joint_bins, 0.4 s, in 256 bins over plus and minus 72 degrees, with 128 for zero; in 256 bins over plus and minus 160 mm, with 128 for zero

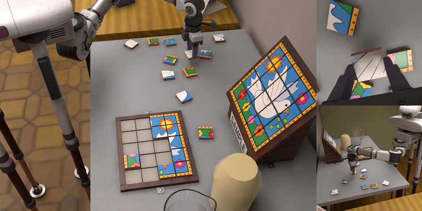R joints -42 106 88 105 76 87 -54, 721 -100 66, 3 -1 -100, -15 -99 0, 50. Torso joints 617. Base. Camera 89 -1083 960, 29 62 -73, 90 -43 -1

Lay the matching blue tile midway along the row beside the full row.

142 128 122 145 129 128 137 107 128 128 128 128
